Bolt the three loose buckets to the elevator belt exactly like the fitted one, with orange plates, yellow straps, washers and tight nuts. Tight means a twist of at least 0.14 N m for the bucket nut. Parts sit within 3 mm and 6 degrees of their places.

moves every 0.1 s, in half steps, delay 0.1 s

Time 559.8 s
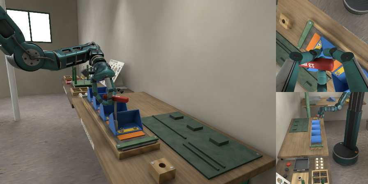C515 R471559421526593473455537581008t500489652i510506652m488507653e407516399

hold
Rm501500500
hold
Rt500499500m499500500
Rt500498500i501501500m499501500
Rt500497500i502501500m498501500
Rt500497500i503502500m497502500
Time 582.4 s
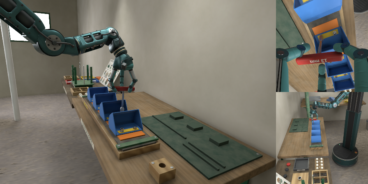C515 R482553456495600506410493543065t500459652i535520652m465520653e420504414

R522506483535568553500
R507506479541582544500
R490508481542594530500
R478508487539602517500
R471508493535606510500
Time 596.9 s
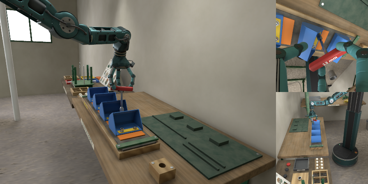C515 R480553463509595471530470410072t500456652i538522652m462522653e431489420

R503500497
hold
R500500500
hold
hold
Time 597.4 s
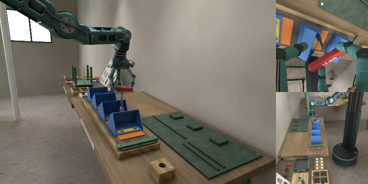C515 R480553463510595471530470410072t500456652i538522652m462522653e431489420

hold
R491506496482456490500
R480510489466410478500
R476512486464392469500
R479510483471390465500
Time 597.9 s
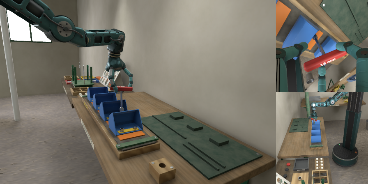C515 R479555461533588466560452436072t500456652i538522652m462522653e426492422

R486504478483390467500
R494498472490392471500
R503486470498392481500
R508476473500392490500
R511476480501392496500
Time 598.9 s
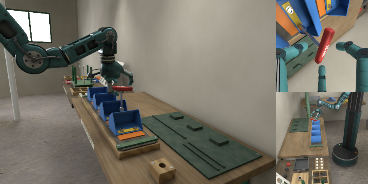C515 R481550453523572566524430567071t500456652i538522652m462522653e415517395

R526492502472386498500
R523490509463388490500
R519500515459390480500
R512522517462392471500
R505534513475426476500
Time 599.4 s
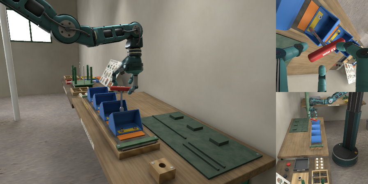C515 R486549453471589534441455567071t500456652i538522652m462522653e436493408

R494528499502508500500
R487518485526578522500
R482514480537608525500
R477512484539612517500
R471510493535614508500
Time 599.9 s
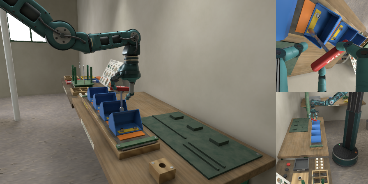C515 R484555452482582554472443578072t500456652i538522652m462522653e434498405

R467506503528612502500
R469504511516610500500
R474504515508608500500
R482502514504608499500
R488502518502610500500
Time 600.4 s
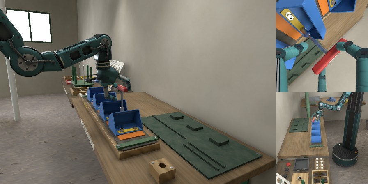C515 R478556454546571554546429554072t500456652i538522652m462522653e410519395

R491500521500610502500
R493500523499608504500
R496496526499610512500
R502494525503612523500
R511492523511614531500
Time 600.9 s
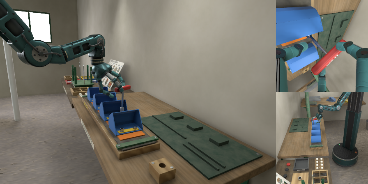C515 R477556459566575490574434488072t500456652i538522652m462522653e409514410

R516490520521612535500
R518488512531610536500
R519488508538606529500
R506496499518544512500
R487506493486458491500
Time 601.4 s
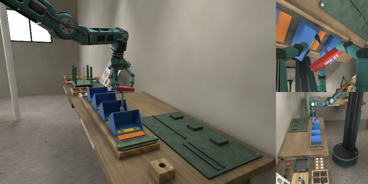C515 R480554462516593468540464416072t500456652i538522652m462522653e429489421

R476512488469404474500
R477514484469390466500
R485508478477390464500
R492502472487392468500
R501490469495392478500
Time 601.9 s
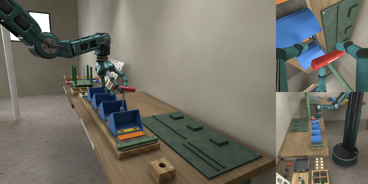C515 R477555458566575491574434488072t500456652i538522652m462522653e410512412

R507480471501392488500
R509476477501392494500
R512480482500392498500
R518484486498392500500
R521492488498392500500
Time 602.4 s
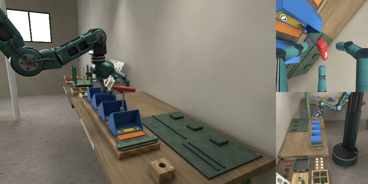C515 R479550454551571549552429548072t500456652i538522652m462522653e408520397

R523496491496390501500
R524496493485388503500
R527492500474386498500
R525490508465388492500
R520494513460390485500
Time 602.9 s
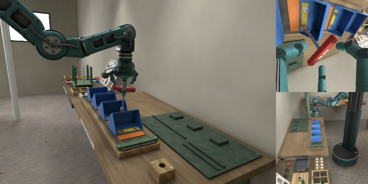C515 R484549452487580559481439577072t500456652i538522652m462522653e429506399

R514514518461390473500
R509534516468406470500
R497532503492482492500
R486522489518564519500
R484516480535602524500
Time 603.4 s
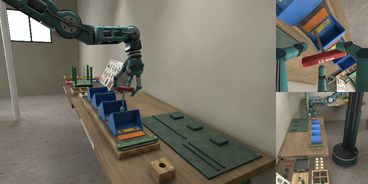C515 R486554454471592528434460563072t500456652i538522652m462522653e436489413

R479512483541610520500
R473510492539612511500
R469508501532612505500
R467506509518612500500
R473502512509608498500m500500499
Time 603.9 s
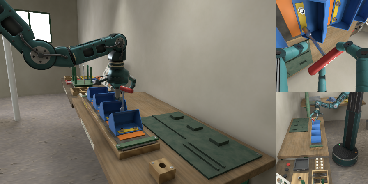C515 R481556452517573567517431571072t500456652i538522652m462522653e421513396

R480502514504608499500
R486502517502608500500
R489500520500610502500
R493500523499608504500
R496498526500610508500
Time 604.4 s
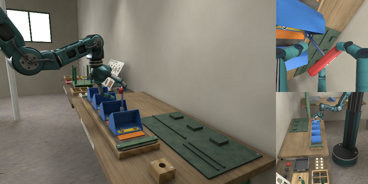C515 R478556456567571522568430522072t500456652i538522652m461522652e406519400

R501496525502612519500
R507492524510614529500
R514490522519612535500
R517488514527610535500
R519488508536608531500
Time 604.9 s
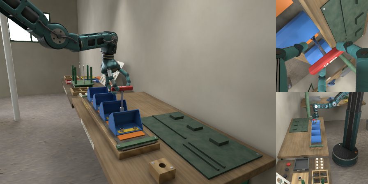C515 R478555462539586466563449442072t500456652i538522652m461522652e420498421

R516490504533588524500
R508496502520544513500
hold
hold
hold
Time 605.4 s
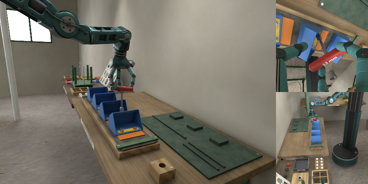C515 R480553463509595471531470410072t500456652i538522652m461522652e431489420

hold
R500500498
R498500498498496498500
R491504496484460490500
R481510492468418480500
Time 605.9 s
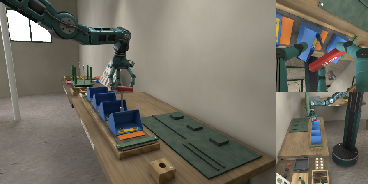C515 R480554462513595470534468412072t500456652i538522652m461522652e430490420

R478512487464396471500
R481510483471390465500
R485506476481390467500
R492500472490392471500
R500488471497394479500
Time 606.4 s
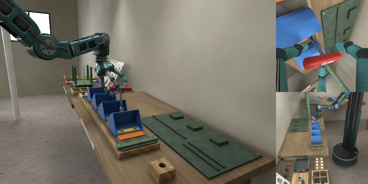C515 R477555458566574494574433492072t500456652i538522652m461522652e410513411

R508476473501394488500
R511476478501392496500
R514480483500390498500
R518486486498392500500
R521492488496392501500
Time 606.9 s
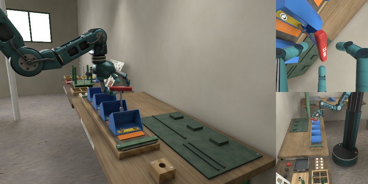C515 R479550454549571551549429551072t500456652i538522652m461522652e408520397

R523496491493390503500
R526496496483388502500
R526494502474388498500
R524490510465388490500
R519498515459388480500
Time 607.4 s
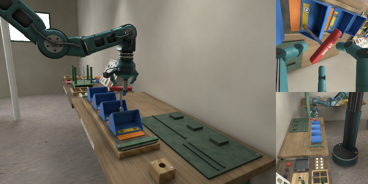C515 R484549452485580558478440577072t500456652i538522652m461522652e430505400

R512520517460390470500
R507534514471418475500
R496530501498500500500
R487518487524576520500
R482514480537606525500
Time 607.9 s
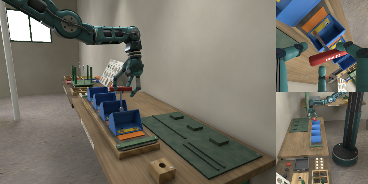C515 R486554454471591530436458565072t500456652i538522652m461522652e436489413

R477512483541612520500
R473510494537612510500
R469508503528612502500
R469504509517610498500
R473502512509610498500
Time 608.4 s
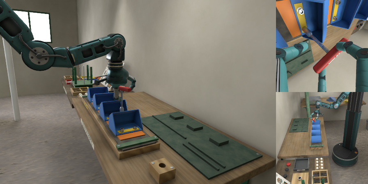C515 R481556453519572566520431570072t500456652i538522652m461522652e420514395

R480500516504608501500
R486500517502608500500
R493500521500608502500
R495500523499610504500
R498498526500612510500
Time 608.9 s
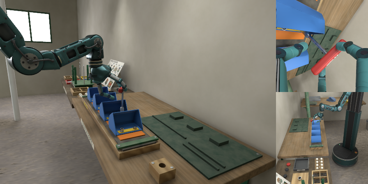C515 R478556456567571519569430519072t500456652i538522652m461522652e406519401

R502496525503612521500
R509492525511612531500
R514490520519612535500
R518488512529610535500
R519488506538608531500
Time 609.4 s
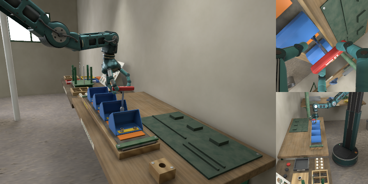C515 R479555462537586465561450439072t500456652i538522652m461522652e421497422

R508494502521552515500
R489504493489464493500
R478512489469408474500
R477514484469392466500
R482508480477390466500
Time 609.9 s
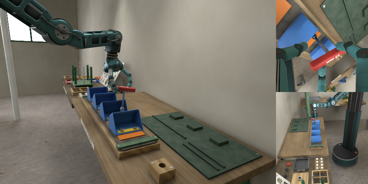C515 R478555461541585468565448445072t500456652i538522652m461522652e424495422

R492502473487390468500
R501492469495392476500
R505482468499394487500
R510476476501392494500
R512478482501392496500
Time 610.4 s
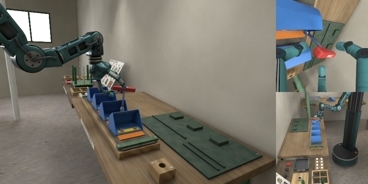C515 R478552455563571531565430530072t500456652i538522652m461522652e407519400

R516484485498392498500
R519492488498392502500
R523496489495390503500
R526496494487388501500
R527494500476386499500
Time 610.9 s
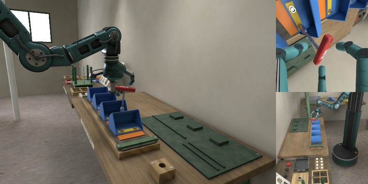C515 R481549452514573567516431571072t500456652i538522652m461522652e418515395

R525492508465388492500
R520492513460390485500
R514512518461392475500
R510532519464396467500
R504530511477432476500
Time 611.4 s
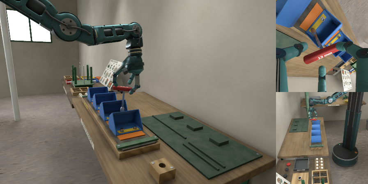C515 R486551454471592528432460562072t500456652i538522652m461522652e436491410

R501512504492474490500
hold
R500502500500500498500
hold
R498502502502506500500
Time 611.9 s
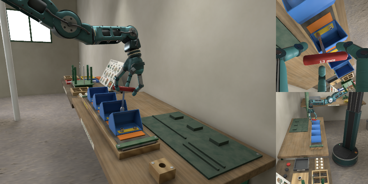C515 R487553454474595515418469548072t500456652i538522652m461522652e435489415

R493504494511540513500
R487508485525580526500
R484510480533600528500
R481512483538604523500
R477510491536604514500
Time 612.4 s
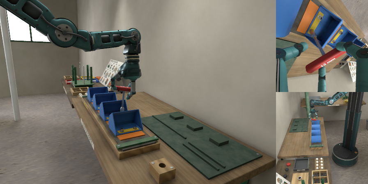C515 R485555453478585549463447576072t500456652i538522652m461522652e434496407

R472508498532606505500
R470504505523610499500
R473502510513610499500m501500500
R478500515506610499500
R484500517502610498500
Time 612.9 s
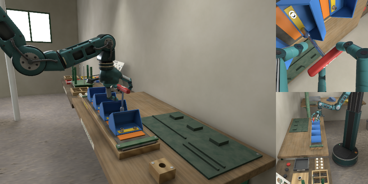C515 R479556453538571559539430560072t500456652i538522652m461522652e413518394

R489500520500610500500
R493500523500610502500m500500501
R497498524501608506500
R501496525501610515500
R505494524506610526500
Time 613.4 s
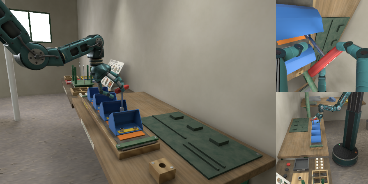C515 R477556458566574491573433490072t500456652i538522652m461523653e410512412

R509490523513608532500
R515490516523606534500m501499499
R518490510531604534500
R519490506539604527500
R520490503543604520500
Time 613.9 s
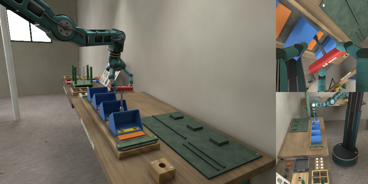C515 R480554462521592466546460421072t500456652i538522652m461522652e427491422

R521492497543604510500
R520494494539602501500
R505498497516542500500m502499500
R487504503487460501500
R478510507466412498500
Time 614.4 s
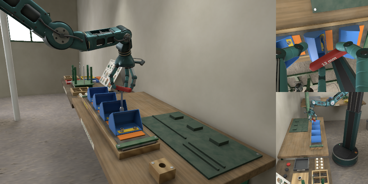C515 R483552462499599487488487402072t500456652i538522652m461523652e429498412

R479510503459400493500
R479508495458398484500
R478504489463398475500m499500500
R479498483470400471500
R484490480477402468500
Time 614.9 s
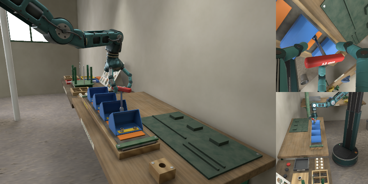C515 R478554461538587467563450441071t500456652i538522652m462522652e425494422

R489486477484400470500
R496484474492396473500
R502486474496392481500
R508490473500392490500
R512494476501392496500
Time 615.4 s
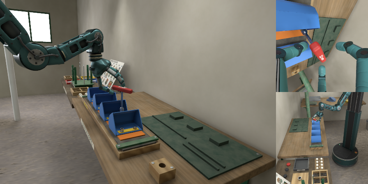C515 R477550456568572516570430516072t500456652i538522652m462522652e408516406

R515498481500390498500
R520500486498388500500
R523500489498388502500
R524498493491390502500
R525496498481392502500
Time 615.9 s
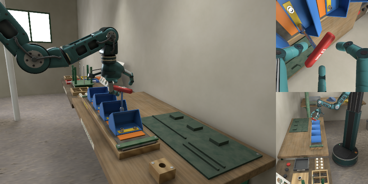C515 R481550452521572566522430568072t500456652i538522652m462522652e416517395

R519490504464400496500
R510486510445412488500
R493484521423438476500t500505500i496498500m504498500
R477482528408472463500
R472484524428492465500i496498500m504498500
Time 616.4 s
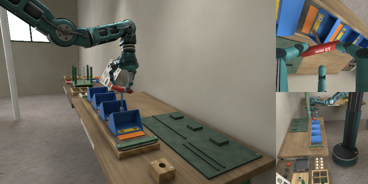C515 R483547453488596524458473587068t500458652i537521652m463521652e432496411

R482490514468498480500t500503499i495497499m505497499
R496498501491500494500t500513497i483490495m517490495
Rt500504500i495497499m505497499
Rt500498501i504502501m496502501
Ri509505503
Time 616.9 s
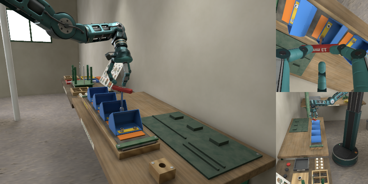C515 R481546455500600500454500589049t500466652i527516651m472516651e427489424

Rt500496501
Rm498501501
R497500503
R497500503
hold
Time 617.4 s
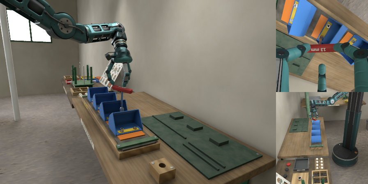C515 R480546456500600500455500589060t500462652i533519653m467519653e427489424

hold
hold
R493504496500498500500
R488510491t500503500i497499500m503498500
R488520491500498500500t500508500i493496500m508496500
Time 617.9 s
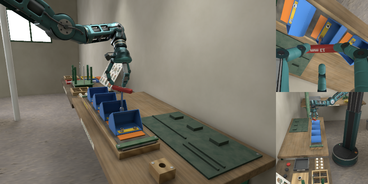C515 R479547455500600500454500589059t500462652i533519653m467519653e425492423

R493526494t500512500i489494500m511494500
R497530497500498500500t500512500i489494500m511494500
R500526500t500512500i489494500m511494500
R500514500t500512500i489494500m511494500
R500504500t500501499i498499499m502499499
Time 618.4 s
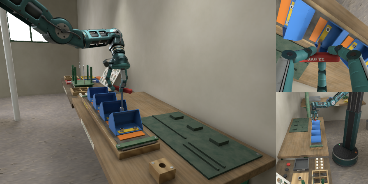C515 R478553454500600500453500588028t500479653i520511653m480512653e424494422

Rt500502497i494496495m508495494
R500502500500502500500t500507495i488493492m515491490
R503500503500508498500t500510495i486492492m517490490
R505498505502518498500i487493494m517490491
R506498508502528498500t500507497m517490492
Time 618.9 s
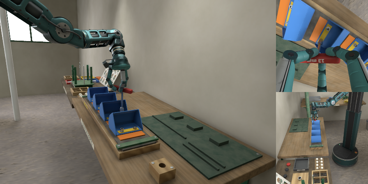C515 R478554455501600500456500590022t500483650i516509650m480511652e424493422

R508498508503534497500t500505498i489495495
R507498506503528497500t500503499i489495495
R505500503502520498500i490496495
R503500503500512500500i490497495m519489490
Rt500500501i490498496m520489490
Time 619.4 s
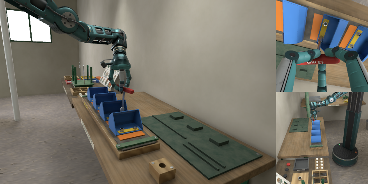C515 R480553457503600502478498598019t500487648i514508650m478513653e429484426

Ri490498496
Rt499500500i490499496m520489489
Ri490500496m520489489
R500500498500508498500t499500500i489500496m521489489
R500500498503514497500t499500500i489501496m521489489
R500500500503518497500t499500500i489501496m521489489
